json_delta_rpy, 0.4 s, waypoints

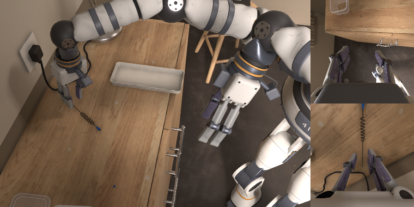R 549 -476 50, 12 -6 -99, 97 20 11, 30. L 365 -104 208, 45 -2 -89, -59 -76 -28, 72. Camera 662 134 756, -34 -51 -79, -83 56 -1

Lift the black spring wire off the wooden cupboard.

{"left": {"position": {"x": 38.3, "y": -25.4, "z": -29.8}, "rotation": {"roll": 5.0, "pitch": -10.9, "yaw": -18.5}, "grip": 0.50}}
